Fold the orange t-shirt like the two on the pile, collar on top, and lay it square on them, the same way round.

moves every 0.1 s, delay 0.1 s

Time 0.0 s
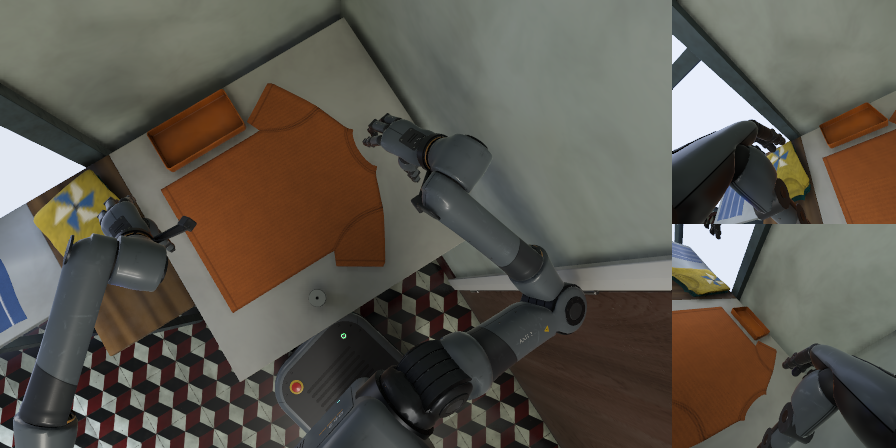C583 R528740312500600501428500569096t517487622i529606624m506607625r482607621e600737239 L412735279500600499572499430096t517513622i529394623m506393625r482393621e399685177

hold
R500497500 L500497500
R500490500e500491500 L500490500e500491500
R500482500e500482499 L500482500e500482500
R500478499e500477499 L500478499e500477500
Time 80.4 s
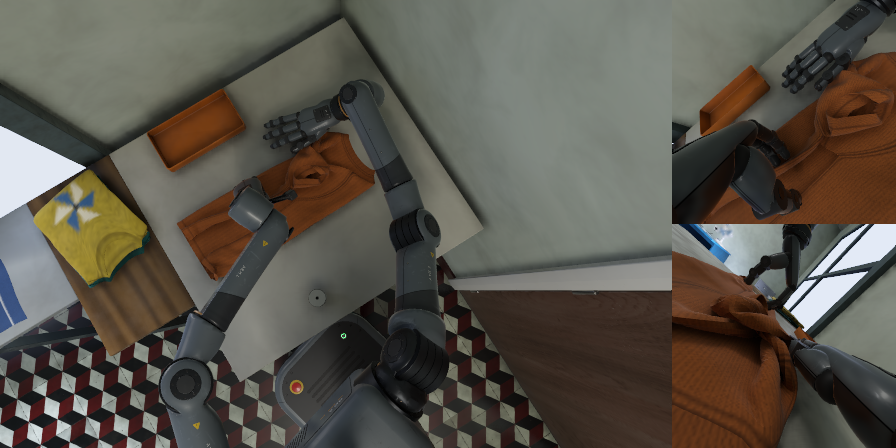C583 R480822349464593498411465472029t557603574i533643596m506653601r478644597e543773278 L457807298516595472545468417043t517483624i526423625m506423625r485423621e432737206

R509500485 L493500484
R510500485 L489500486
R510500485 L485500488
R510501484 L483500489
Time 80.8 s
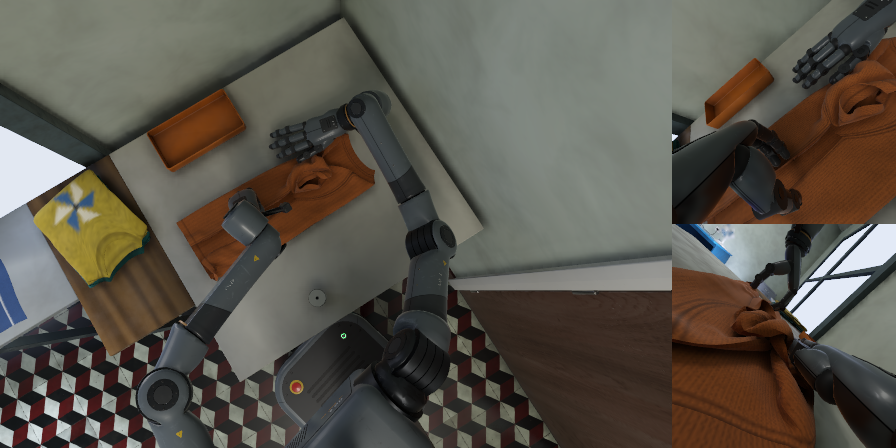C583 R484821343464593499411465472029t557603574i533643596m506653601r478644597e552778272 L453807292516595472545468417043t517483623i526423625m506423625r485423621e422735202

R510501483 L481500490
R510501483499500501500 L480500490
R510501484t500501500 L479499490
R509502485e517502489 L479499490
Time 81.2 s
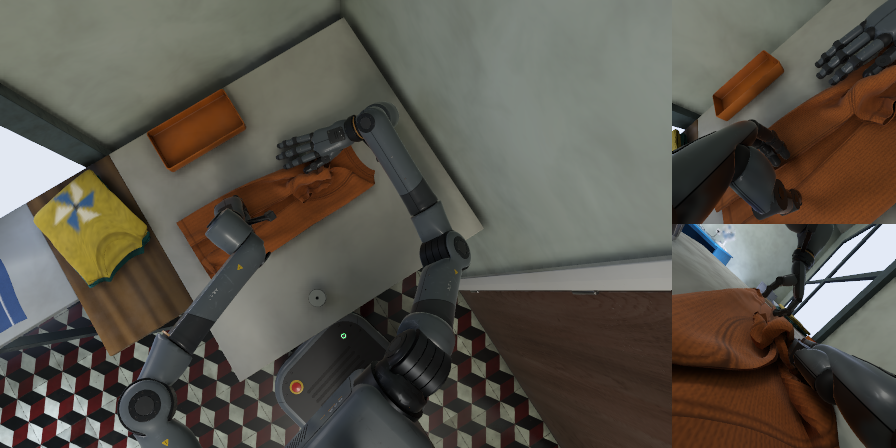C583 R489822335463593498411464472029t557603574i533643596m506653601r478644597e561781266 L444808287516595472545468417043t517483623i526423625m506423625r485423621e415735197

R509502486t501500500 L479500491
R508501488 L480500491
R505500493 L488500494
hold
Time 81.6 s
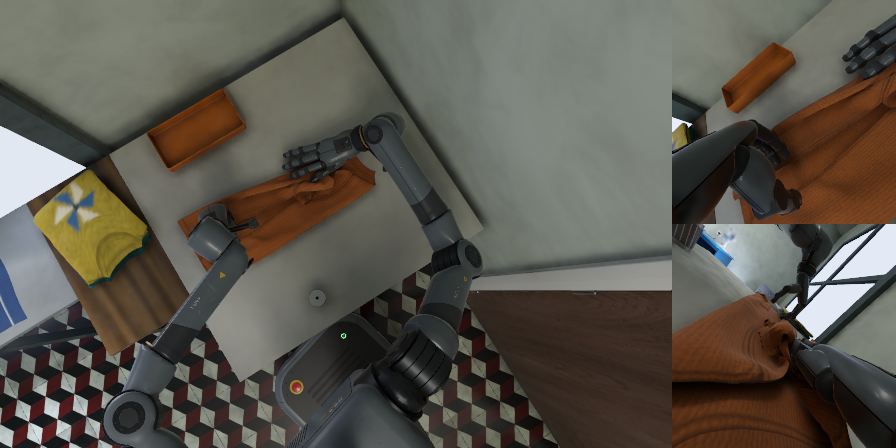C583 R492822330463593498411464472028t558603574i533643596m506653601r478644597e567782262 L436807284516595472545468417043t517483623i526423625m506423625r485423621e409734192

R500501500 L500500500
hold
hold
hold
hold
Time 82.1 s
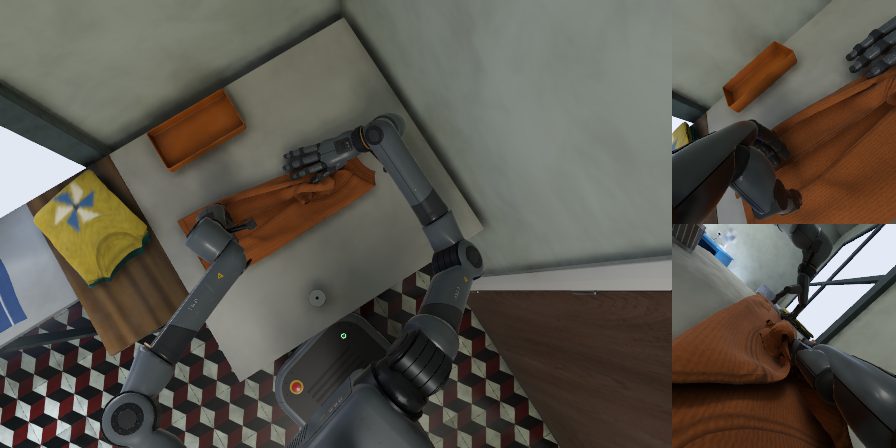C583 R492823330463593498411464472028t558603574i533643596m506653601r478644597e568782261 L435807284516595472545467417043t517483623i526423625m506423625r485423621e408734192

hold
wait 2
R500494500 L491500496
R499489501 L482500492501499499500
R498486502 L479500489
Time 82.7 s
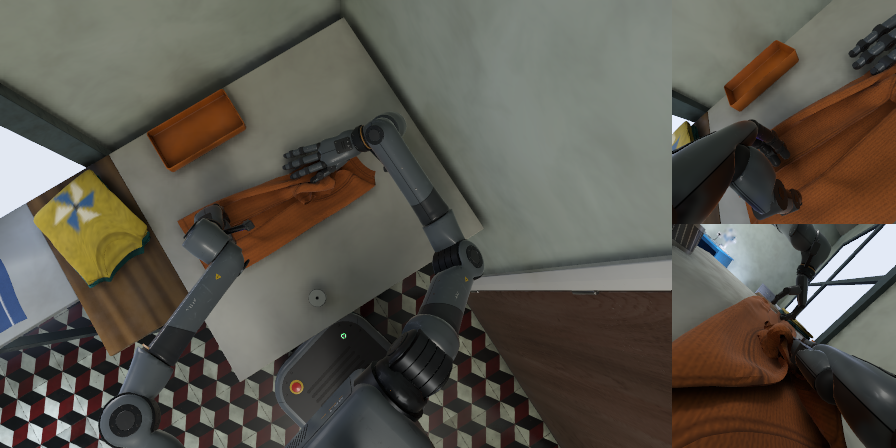C583 R492821330463593498411464472028t558603574i533643596m506653601r478644597e568782261 L433807283516595472545468417043t517483624i526423625m506423625r485423621e408734191

R497484503 L480500488
R497483505 L482500488
R496483507 L484500487
R495483508500503500500 L485500485
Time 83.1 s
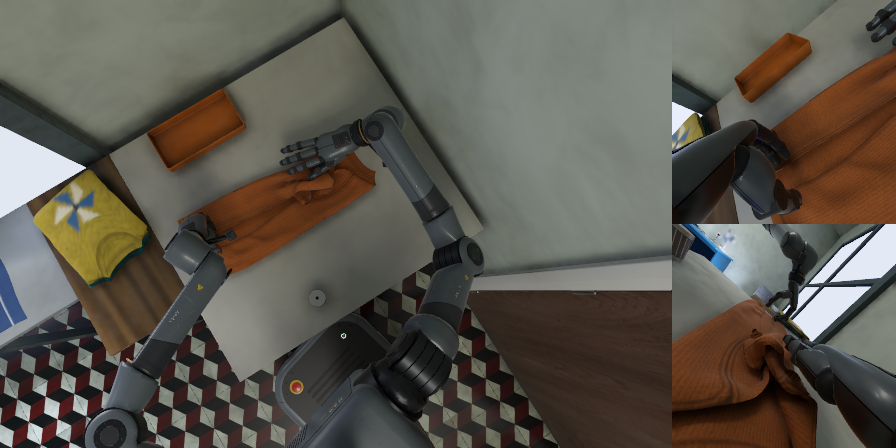C583 R491814332463593498411464472028t558603574i533643596m506653601r478644597e568780263 L425807278518595473545468417043t517483624i526423625m506423625r485423621e402734185

R495484508500505500500 L487500483
R494485509500506500500 L489499482
R493487511501507500500e499498501 L491498482e490493485
R492489513501507500500e498496505 L493498483
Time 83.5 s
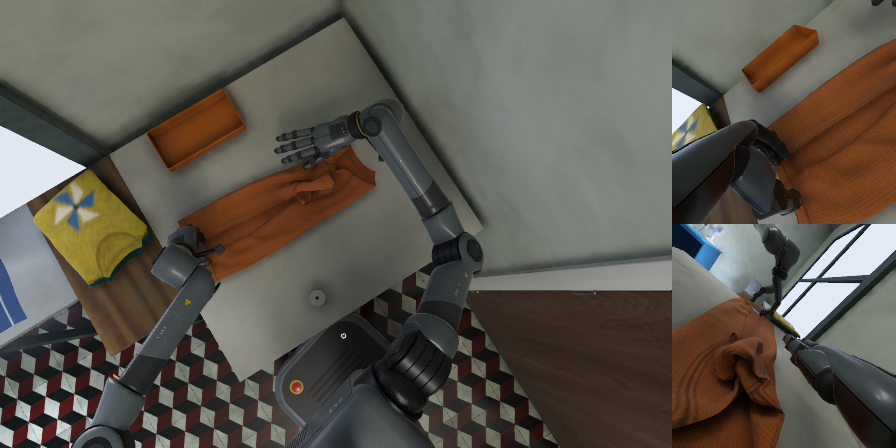C583 R488807336463593501409464479028t558603574i533643596m506653601r478644597e567778265 L419807270518595473545468417044t517483624i526423625m506423625r485423621e396734178

R490490515500507500500 L494495485
R490492516500507500500 L495490488
R490493517500506500500 L496484492
R490495517501505500500 L497479495
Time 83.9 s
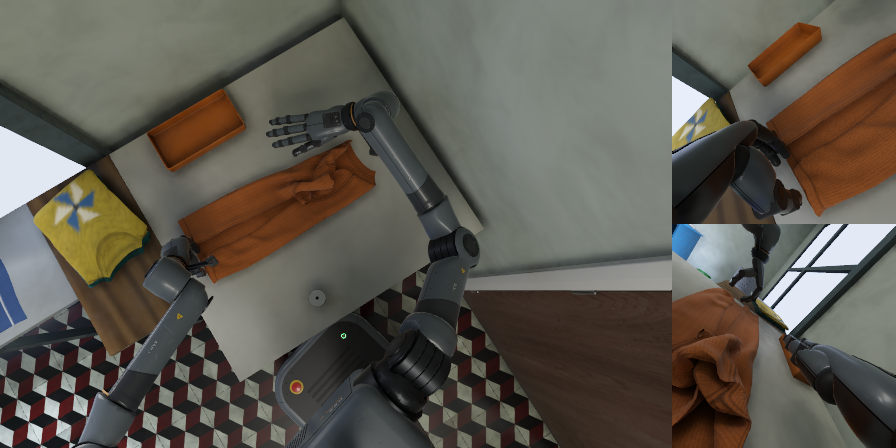C583 R484803342464593505407464488028t558603574i533643596m506653601r478644597e565777268 L416804264518595473545468417044t517483624i526423625m506423625r485423621e393731171

R490496516501505500500 L498476498
R491497514500505500500 L498475502
R493498512500504500500 L499477505
R496499508 L500486504
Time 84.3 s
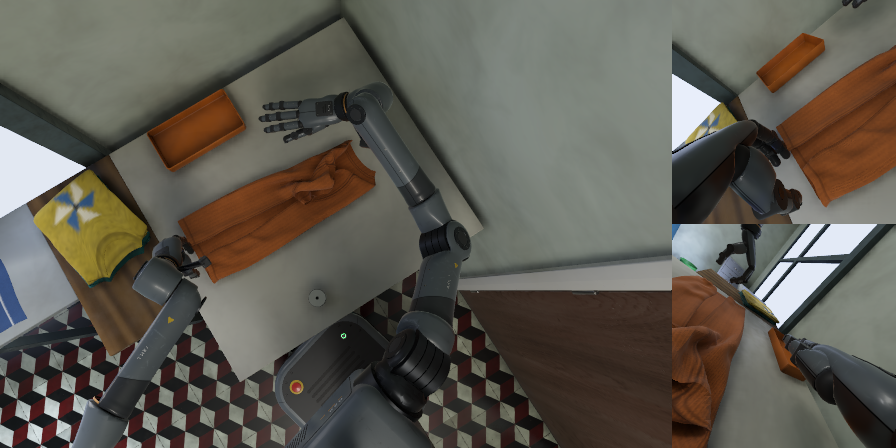C583 R480802349464593507407464495028t558603574i533643596m506653601r478644597e560775272 L415794264518595473545468417044t517483624i526423625m506423625r485423621e392726169

L500495501
hold
hold
L500500500
hold
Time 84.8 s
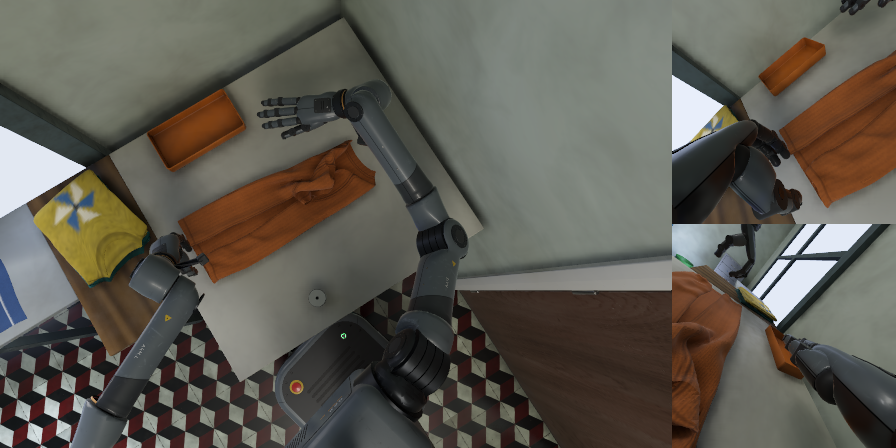C583 R480802351464593508407465496028t558603574i533643596m506653601r478644597e558775273 L415791265518595473545468417044t517483624i526423625m506423625r485423621e392725170

R501500495
R504499487499499500500
R507498481498498500500
R508497477498498501500
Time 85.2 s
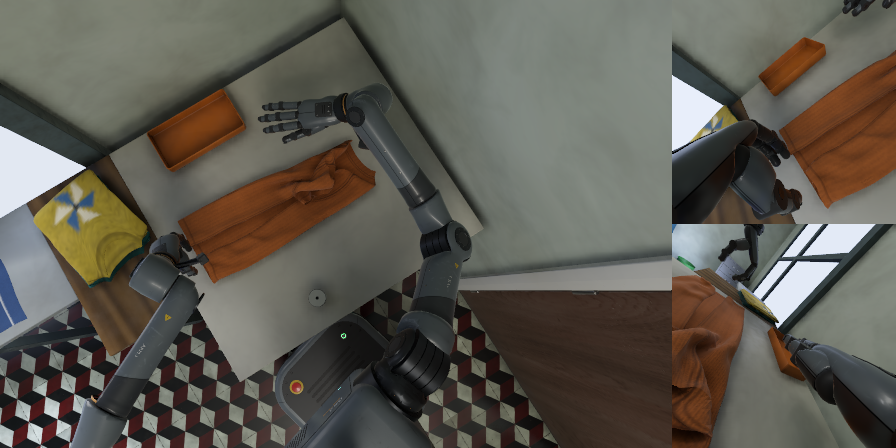C583 R481801347464593507407465495028t558603574i533643596m506653601r478644597e560776271 L415792265518595473545468417044t517483624i526423625m506423625r485423621e392725170

R509498473498497501500
R510499470497497500500
R511499467496497500500
R513499465496496500500
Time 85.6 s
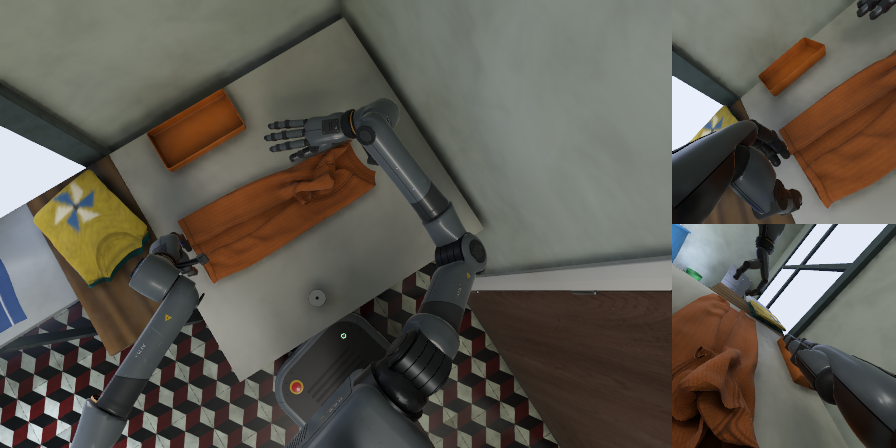C583 R485801335464593502407464493028t558603574i533643596m506653601r478644597e569778265 L415791265518595473545468417044t517483624i526423625m506423625r485423621e392725170

R514500464496496500500
R515502464496496501500
R515503464496496501500e520501478
R515504465495496500500
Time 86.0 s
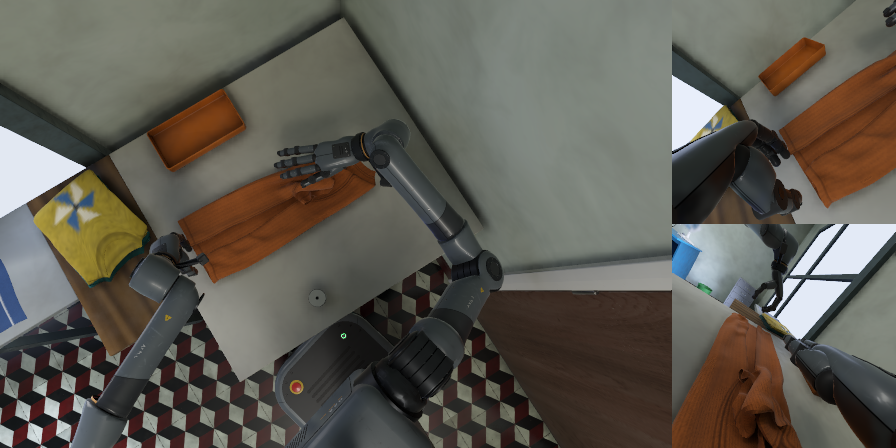C583 R491801319463593495408463489029t558603574i533643596m506653601r478644597e578780255 L415791265518595473545468417044t517483624i526423625m506423625r485423621e392725170

R515505466495495500500
R515507468495495500500
R514509472495496500500
R513510475495496500500
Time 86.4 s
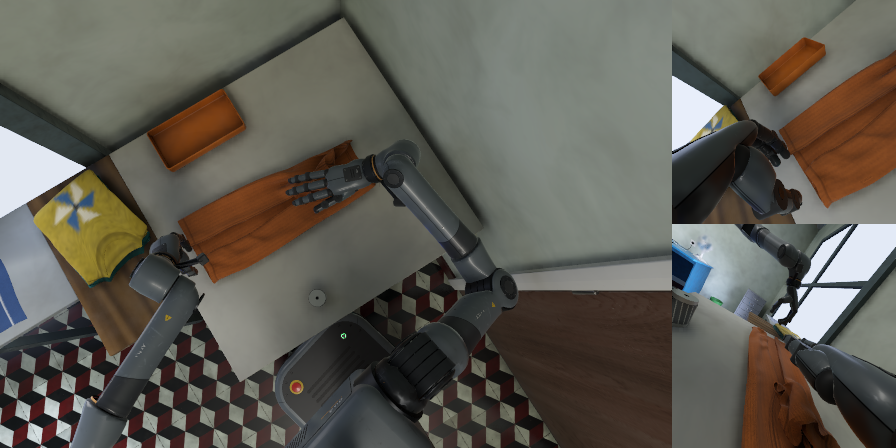C583 R497804304464592487409462486029t558603574i533643596m506653601r478644597e585781246 L415791265518595473545468417044t517483624i526423625m506423625r485423621e392725170

R511511478496496500500
R509513481497496500500
R508514484
R506515488499499500500
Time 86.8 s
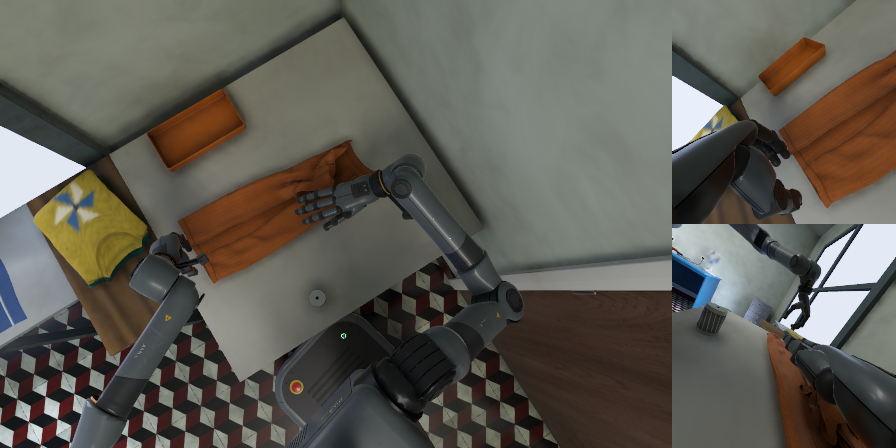C583 R502809294464591481410461483028t558603574i533643596m506653601r478644597e588782238 L415791265518595473545468417044t517483624i526423625m506423625r485423621e392725170

R505515491
R503515494
R502514496
R501513498
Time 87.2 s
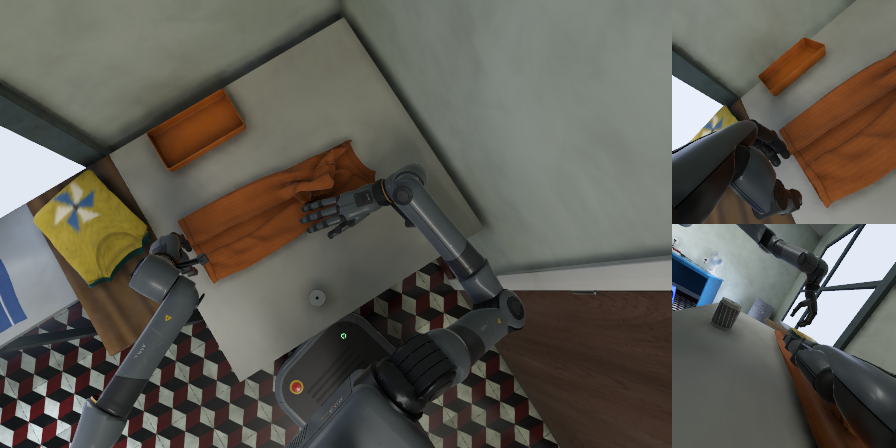C583 R504816291464591480410461483028t558603574i533643596m506653601r478644597e589783234 L415791265518595473545468417044t517483624i526423625m506423625r485423621e392725170

R500512500
R499511502
R498508503
R498504503500501500500
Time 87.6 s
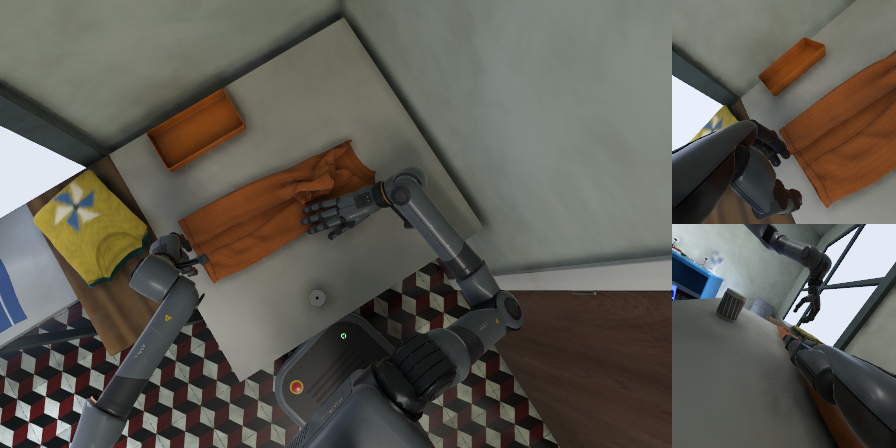C583 R503821291464591480410461483028t558603574i533643596m506653601r478644597e588785233 L415791265518595473545468417044t517483624i526423625m506423625r485423621e392725170

R498501504
R497500505500501500500
R496501506500502500500
R495501508
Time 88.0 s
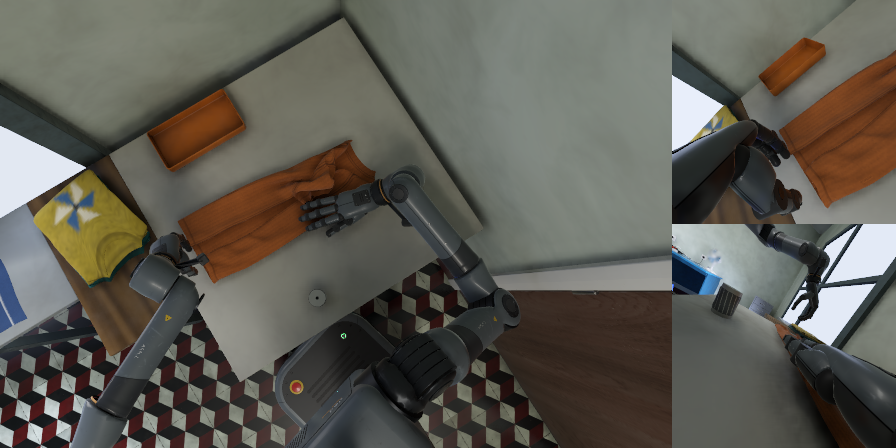C583 R502822293464591480409461484029t558603574i533643596m506653601r478644597e587785234 L415791265518595473545468417044t517483624i526423625m506423625r485423621e392725170

R495500509500502500500
R494500510
R493500511501501500500
R493501512501502500500
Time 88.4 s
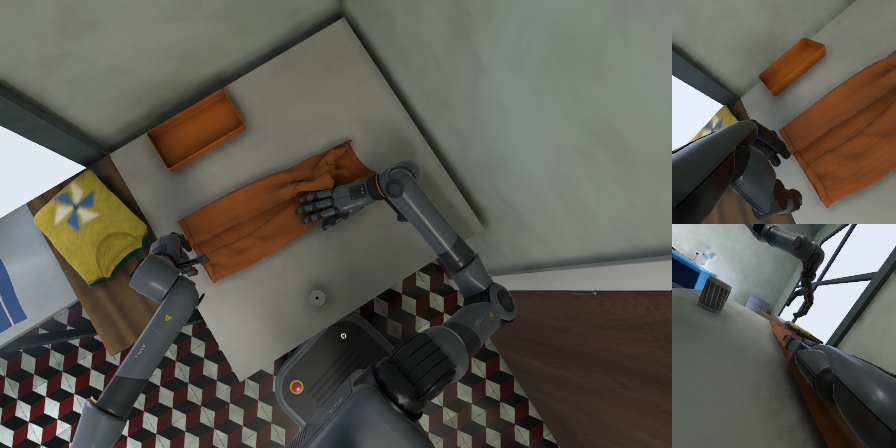C583 R500822297463591481409461487029t558603574i533643596m506653601r478644597e585786237 L415791265518595473545468417044t517483624i526423625m506423625r485423621e392725170

R492500513500502500500
R491500514500502500500
R490500515
R490500516500502500500
